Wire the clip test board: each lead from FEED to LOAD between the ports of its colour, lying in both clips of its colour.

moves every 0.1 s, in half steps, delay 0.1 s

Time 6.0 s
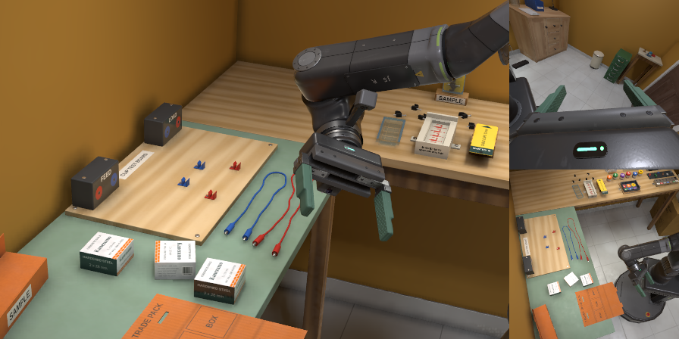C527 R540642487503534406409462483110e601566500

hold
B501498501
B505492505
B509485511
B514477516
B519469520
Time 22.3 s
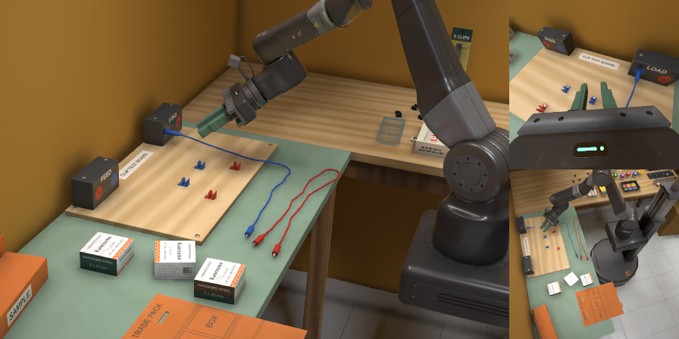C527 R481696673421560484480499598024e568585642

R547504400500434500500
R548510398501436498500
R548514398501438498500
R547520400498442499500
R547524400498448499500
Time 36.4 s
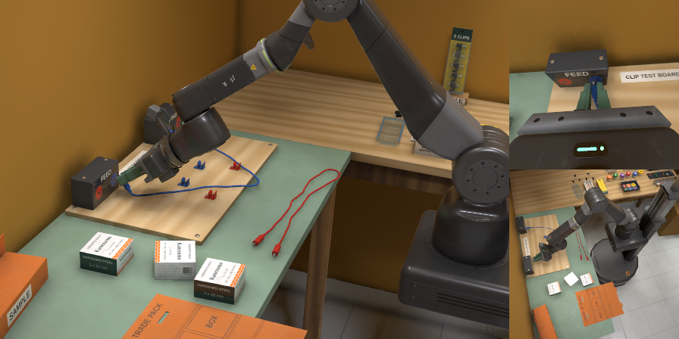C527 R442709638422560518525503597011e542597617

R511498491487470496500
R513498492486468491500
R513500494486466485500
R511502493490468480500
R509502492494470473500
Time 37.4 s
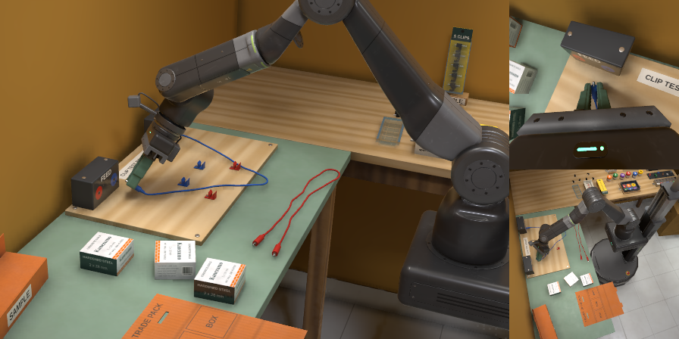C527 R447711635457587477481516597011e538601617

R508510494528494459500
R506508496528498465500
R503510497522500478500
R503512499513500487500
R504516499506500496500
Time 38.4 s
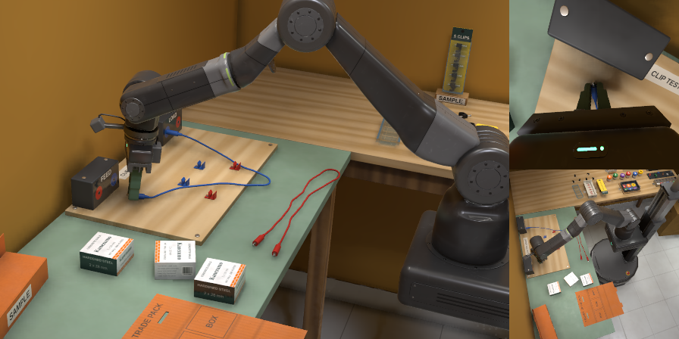C527 R448716633488599498480500598024e530609610

hold
hold
hold
hold
hold
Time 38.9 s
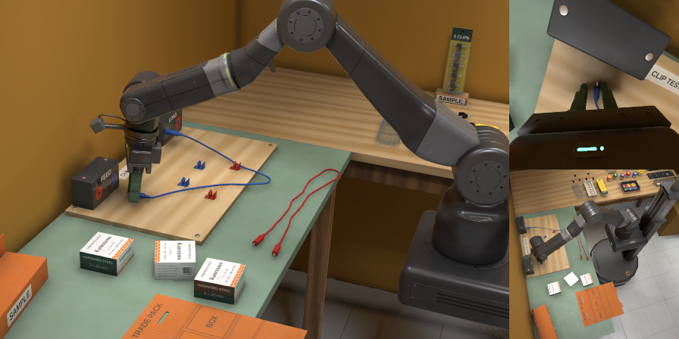C527 R448716633488599498480500598026e530609610

R500498500
hold
hold
R501490503499502508500
R503484505498502518500
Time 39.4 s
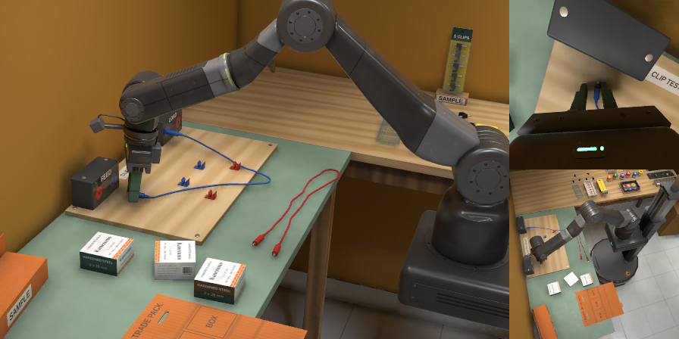C527 R448716633488599498480500598026e530609610

R503482505496504532500
R503484505494506544500
R505486504492508550500
R508486502492508550500
R510488503494506544500
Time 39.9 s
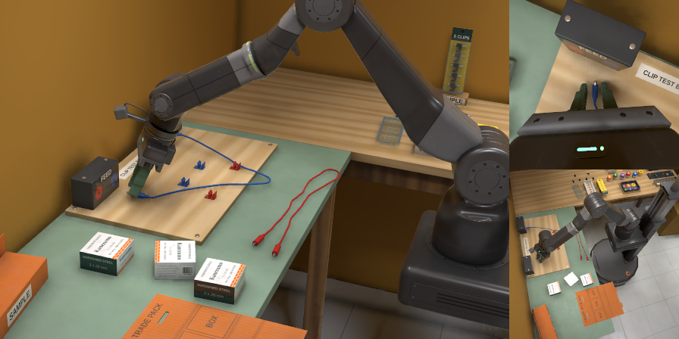C527 R448713634458590495485499599026e539599612

R510490503496506537500
R506492502498506527500
R506494502498504520500
R506496500496502518500
R504496499497502516500
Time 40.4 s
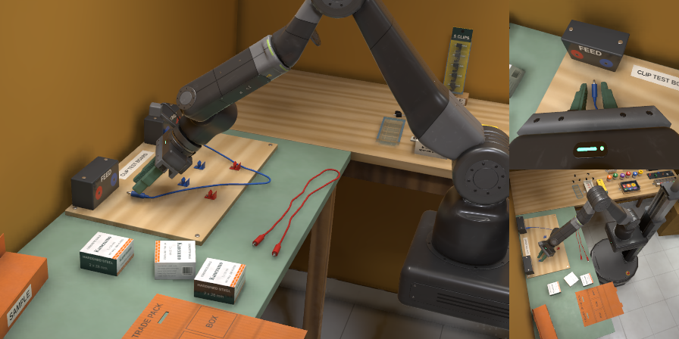C527 R450711635432573495491499600026e544594615

R504496499498500514500
R504496499498500512500
R504496499498500512500
R505496497498502514500
R506496500498502514500
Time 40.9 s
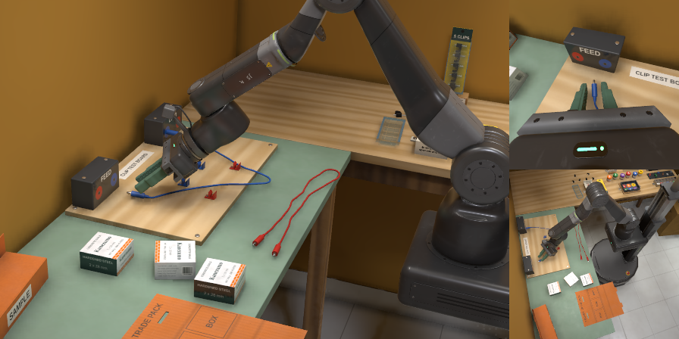C527 R451710635422563495493499600026e546594622

R506494502498500512500
R504494501498500512500
R503496499499502510500
R503498499
hold
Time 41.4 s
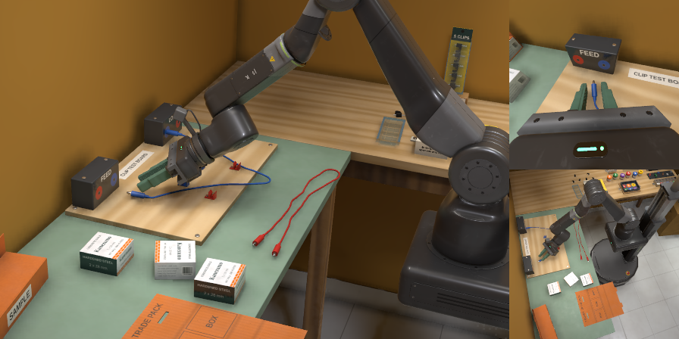C527 R452710635417555496495500600026e547595627

hold
R498500499499498504500
R496504499500500506500
R494510498500500506500
R494514498500500506500
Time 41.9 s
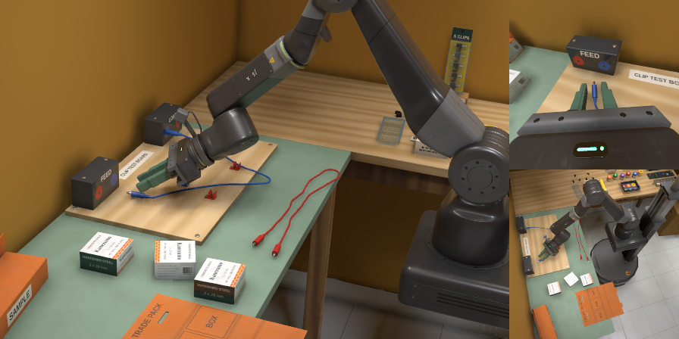C527 R451710635415553495495500600026e546596628

R496516499
R500518500
hold
R503502499
hold
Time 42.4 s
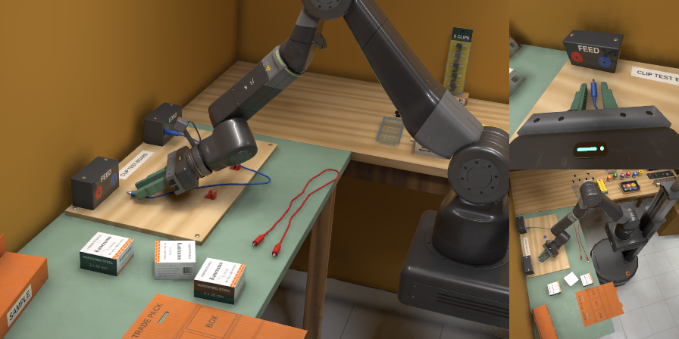C527 R450714635414550495495500600026e543600630

R503500499500500500474
hold
hold
hold
hold
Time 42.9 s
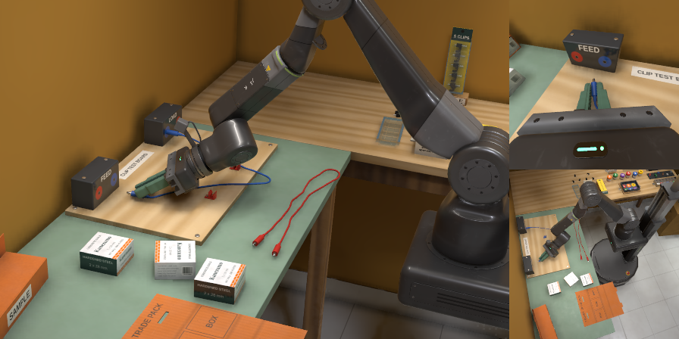C527 R450714635414550495495500600010e543600630

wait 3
R500490500501504498500
R497484501499508496500
R496482501497516489500
R495484503497524484500
R493484502499530485500
R493488502499532485500
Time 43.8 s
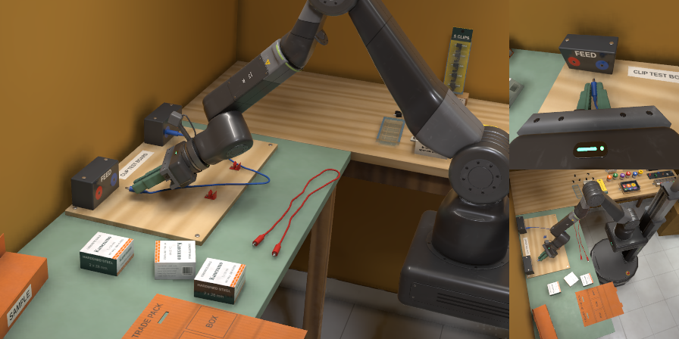C527 R449711635419558506509502600010e545596624

R495496503500528487500e495492458
R491494508502524494500
R489492509503520499500
R491496508501514498500
R494498506
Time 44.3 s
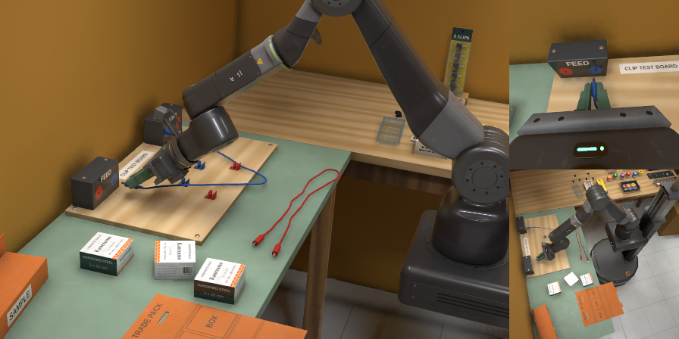C527 R446710637426563523530500595010e544595617

hold
R501500503
hold
hold
R496498501
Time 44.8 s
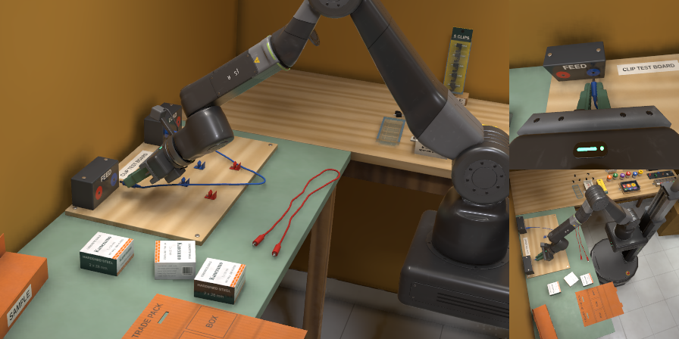C527 R445710638427564525532500595010e543595618

R491498503
R488498505
R488498505
R490498505
R490498505
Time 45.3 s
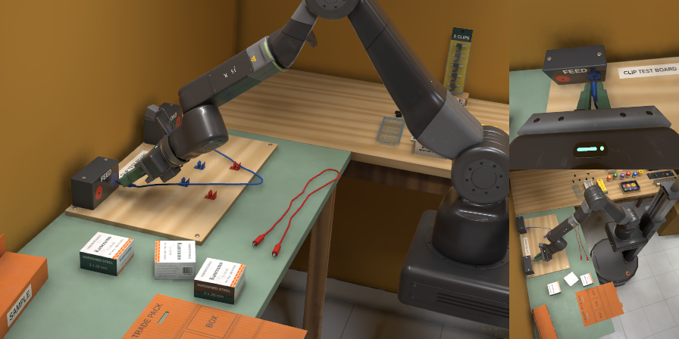C527 R442710639427564525532500595010e542597620

hold
hold
hold
R493496502
R489496503
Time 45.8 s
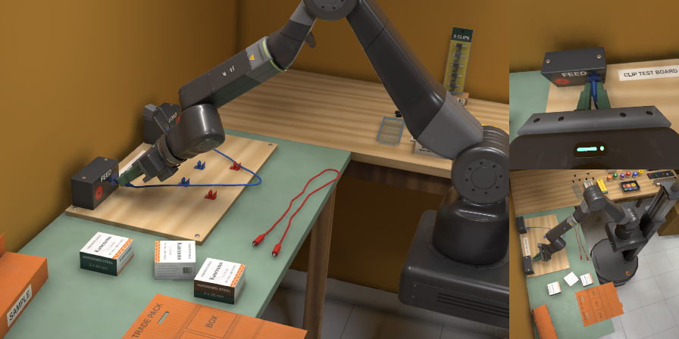C527 R442710639427564525532500595010e542597620

R485496506501500503500
R481496506
R477496507
R474496508
hold
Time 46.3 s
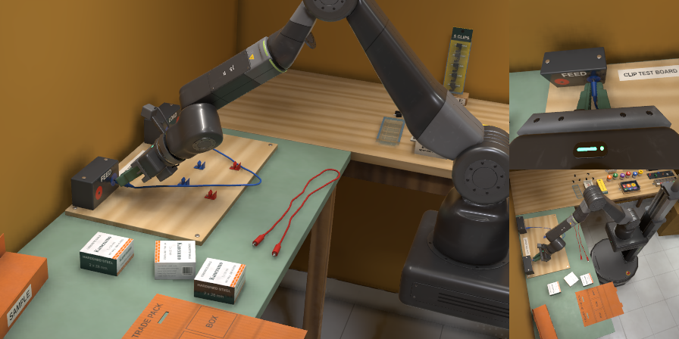C527 R441710639428565525533499595011e541598621

hold
R482494505
R488494505
R491494503
R493494502
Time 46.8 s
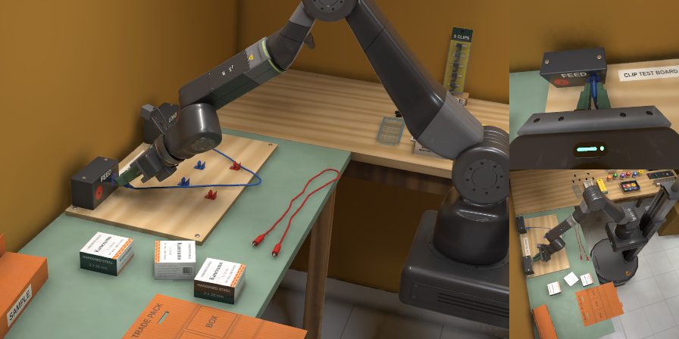C527 R441710639428565525533499595011e541598621

R493494502
hold
hold
R493490502
R493488502
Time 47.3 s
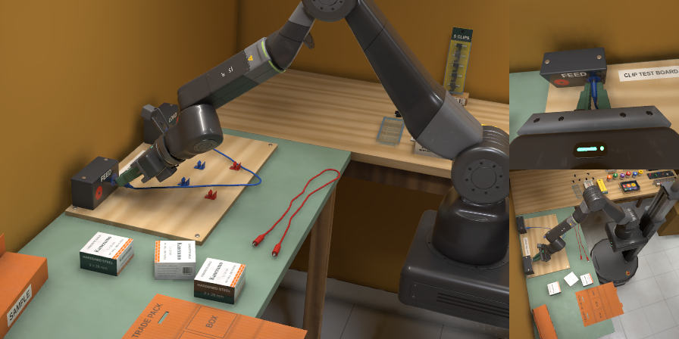C527 R441710639428565525532499595011e541598620

R493484502
R493482502
R492486504
R491488503
R491490503
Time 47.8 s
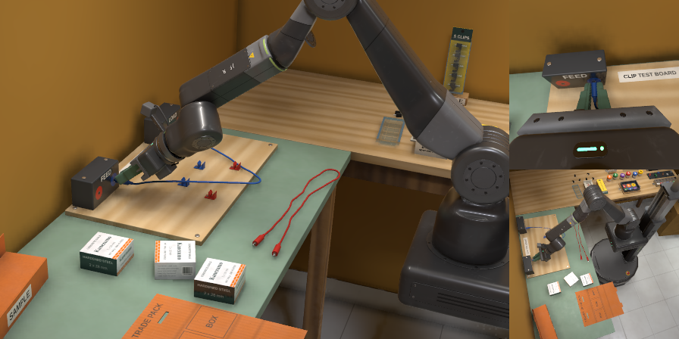C527 R441709639428565525532499595011e542597621

hold
hold
hold
R488492505
R484492505
R480492508
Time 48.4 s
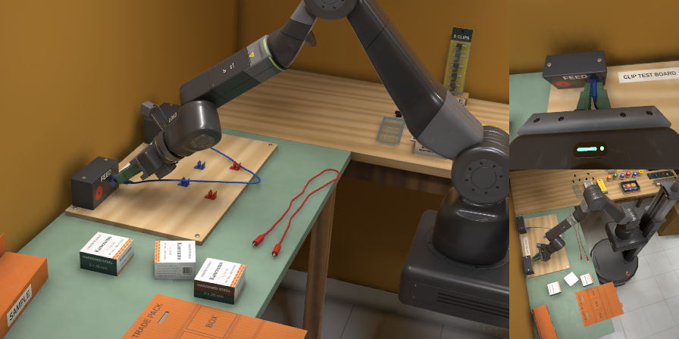C527 R441709639428565525533499595011e542598621

R476492509
R474490508
R474490510
hold
R479492508
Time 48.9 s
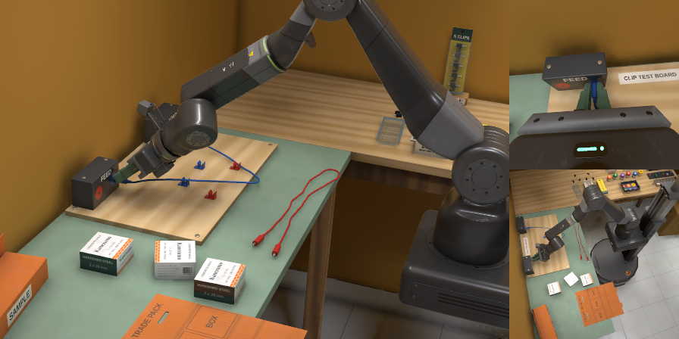C527 R440708640429566525533499595011e542598622

R488494505
R496498501
R502500501
R504502499
hold
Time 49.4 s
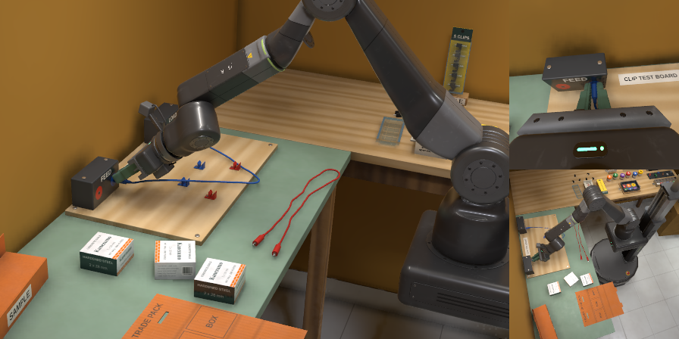C527 R440709640427563525532500595011e542598621

hold
hold
R504502499500500500510
hold
hold
hold
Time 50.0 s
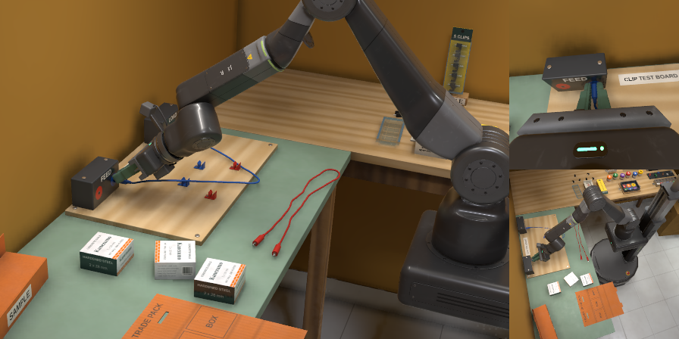C527 R440709640426563525532500595011e542598620

hold
hold
R508500496
R513504494
R520508492
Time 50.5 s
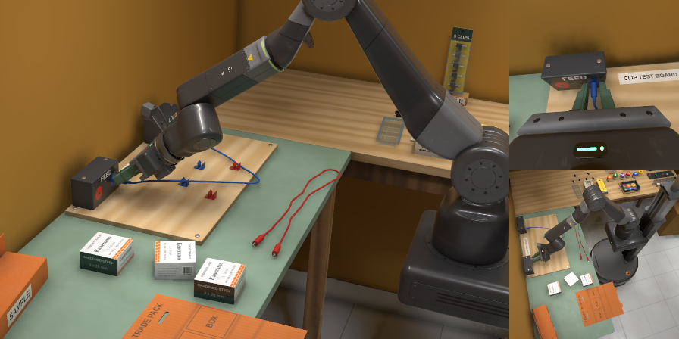C527 R440709640427563525532500595021e542598620

R524510491
R525510493
R521508494
R514504496
hold
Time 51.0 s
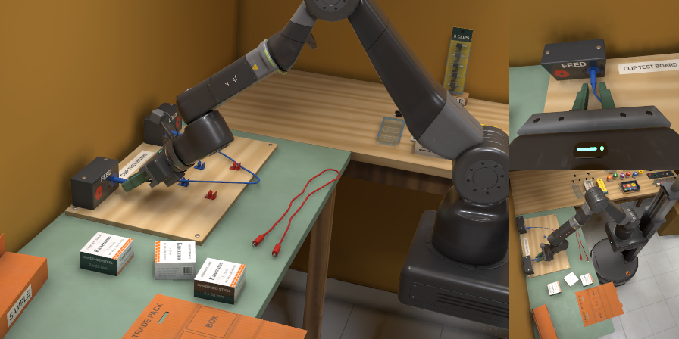C527 R446712638427563525532500595021e542596616

hold
hold
R503498499500500500479
hold
hold
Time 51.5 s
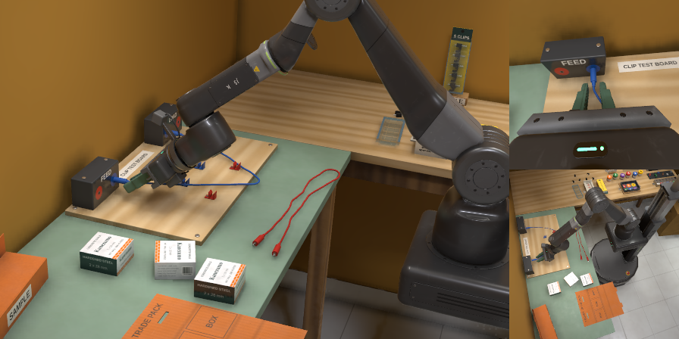C527 R446712637427563525532500595021e542596615

hold
hold
hold
hold
hold
R497498501
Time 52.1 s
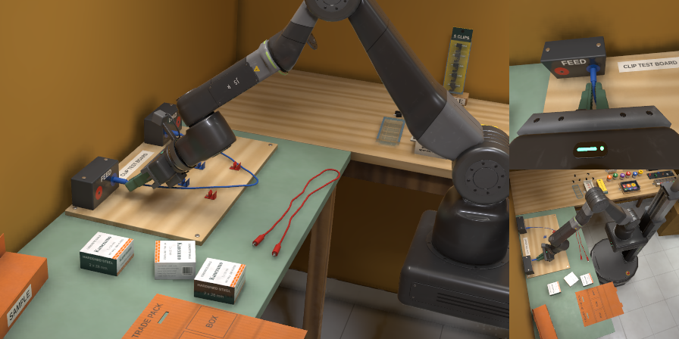C527 R446712637427563525532500595006e542596615

R491496503
R485494506500500500500
R480492508
R476492509
R474490510
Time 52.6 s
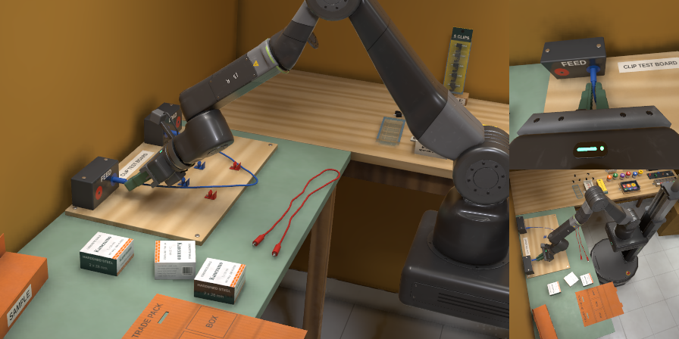C527 R446712638428565525532500595006e542597618

R472490510
R474490508
R484494505
R493498502
R500500500
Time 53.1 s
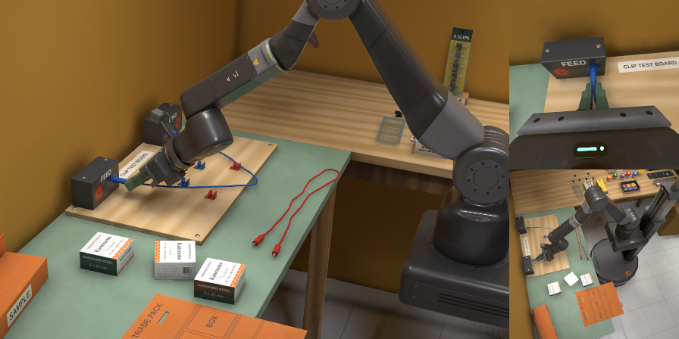C527 R446712638428564525532500595006e542597617

R505502497
hold
hold
R506500500
hold
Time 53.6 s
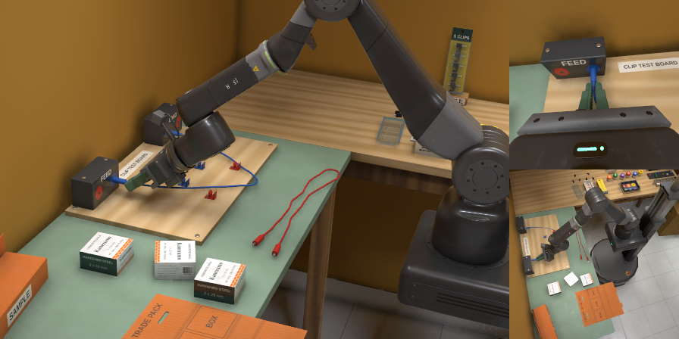C527 R446712638427563525532500595006e542596616

hold
R503498499500500500500
hold
hold
hold
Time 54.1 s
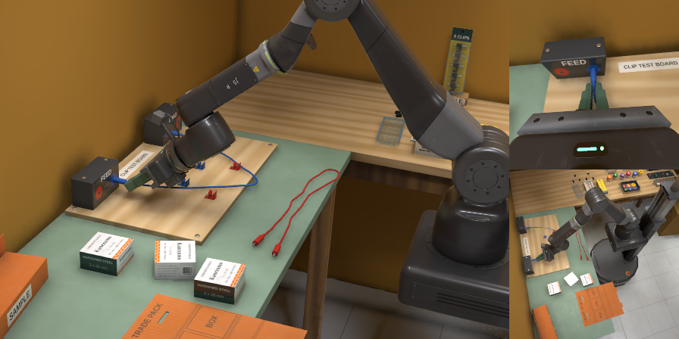C527 R446712638427563525532500595006e542596616

R502498501
hold
hold
hold
R503498499500500500518
hold
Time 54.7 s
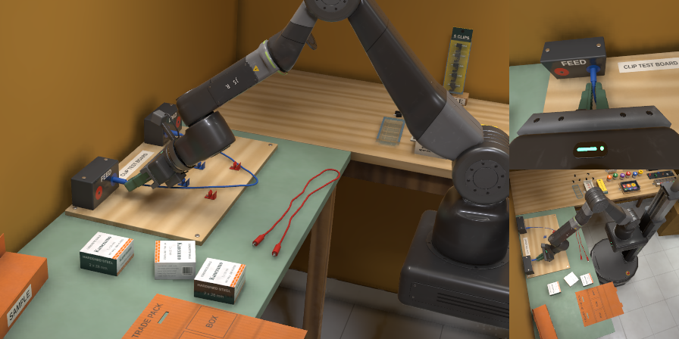C527 R446712638427563525532500595006e542596616

hold
hold
hold
R509490497
R523474493
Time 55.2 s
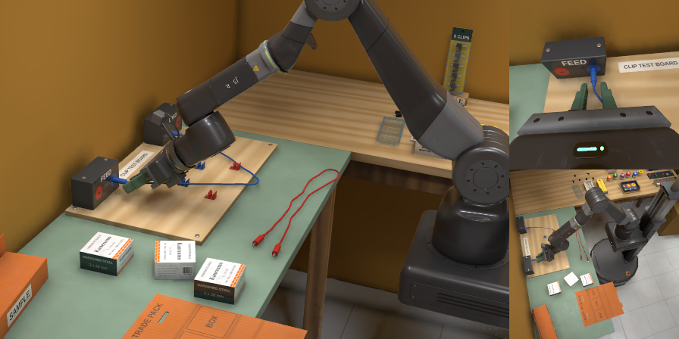C527 R446712637427563525532500595024e542596616

R535462495501494503500
R544464500503484503500
R547468503502478501500
R549470505502476501500e546470527
R558474515505462504500
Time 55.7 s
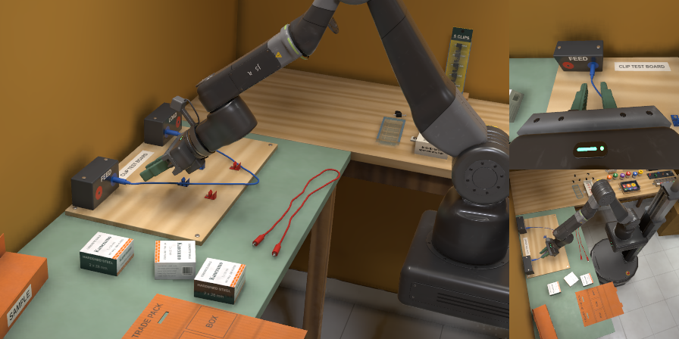C527 R457702637423562515518499598024e553587617

R571478527504446508494
R585494530501438509500
R591508532499438508500
R593520532498446508500
R592530534494458506500
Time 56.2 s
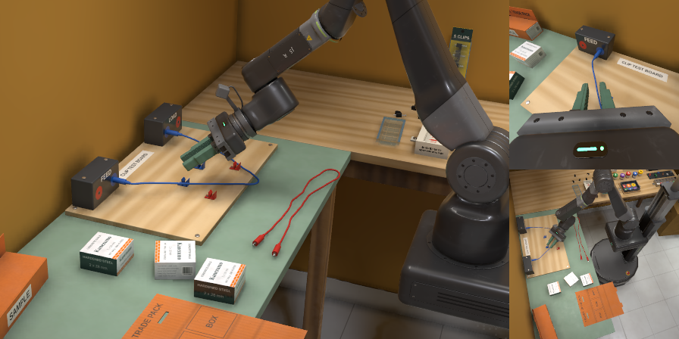C527 R479702645421556475468497595018e563585635

R574528526492474504500
R549522518494488500500
R525512508
hold
hold
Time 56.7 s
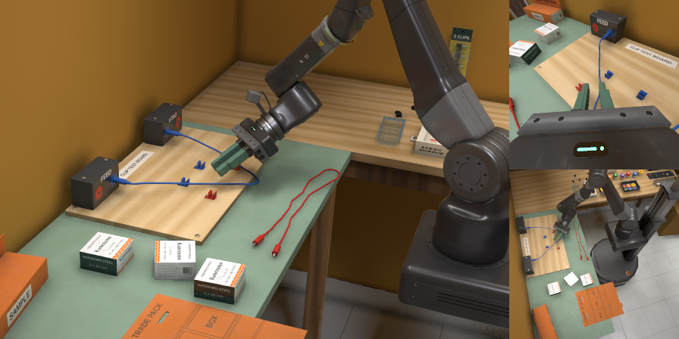C527 R490707649424554463456500590018e564589644

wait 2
R499482497
R496470499500502500500
R501478503500512500500
R507498511503524499500
R512514514503524499500
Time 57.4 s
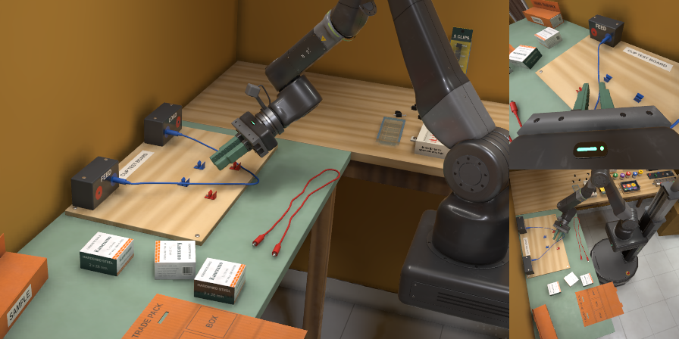C527 R490703650422554468462500592018e567586641

R513522513500516500500
R508518507500508500500
R504506501
hold
hold
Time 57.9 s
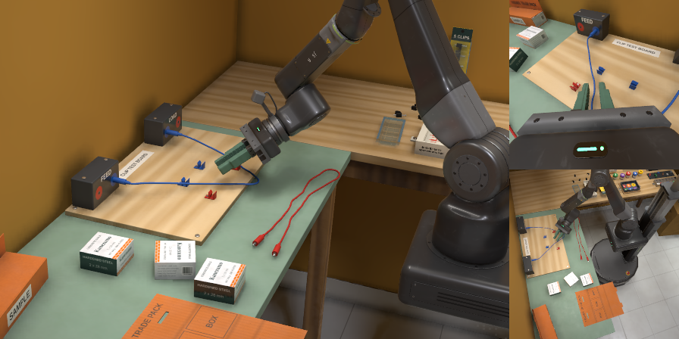C527 R492707652420555477472500596018e567587643

hold
hold
hold
R501500498
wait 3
R491508495500506500500
R480520491499508502500
